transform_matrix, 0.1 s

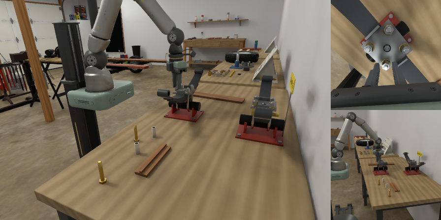R 468 60 959, 1 0 -100, 79 -62 0, 28. Base. Camera 829 -833 1216, -40 84 -37, 91 42 -3
matrix: 0.619 0.786 0.008 0.468 0.786 -0.619 0.004 0.060 0.008 0.004 -1.000 0.959; gripper: 0.028
base: 0.000 0.000 0.000

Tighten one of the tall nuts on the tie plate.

matrix: 0.616 0.788 0.007 0.468 0.788 -0.616 0.004 0.060 0.007 0.004 -1.000 0.964
